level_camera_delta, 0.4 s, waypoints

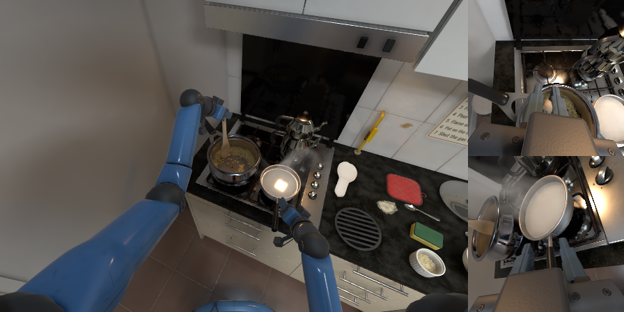R 197 711 355, -8 57 82, 76 56 -32, 42. L -29 545 682, 47 68 56, 77 0 -64, 14. Base. Head 0 50. Camera 911, 0 77 64, 100 0 0

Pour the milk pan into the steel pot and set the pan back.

R500500500 L476499455500500500487 B500500500 E501500
